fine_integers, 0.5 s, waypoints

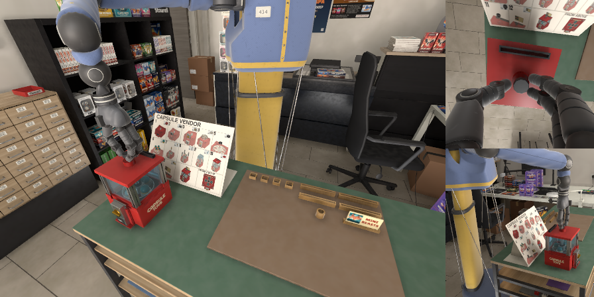R 677 -568 267, 0 3 -100, 37 93 3, 32, tips 0 -28 177, 15 27 179, -15 26 178. Base. Camera 1244 -208 650, -84 -4 -55, -3 100 -2
67676,-56801,26651,-5862,-30801,-437,3181,0,-2793,17680,1517,2659,17855,-1517,2618,17818,0,0,0

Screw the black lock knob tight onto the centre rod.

67875,-56744,26667,8669,-30101,-389,3195,0,-2760,17674,1517,2614,17844,-1517,2598,17810,3,1,0
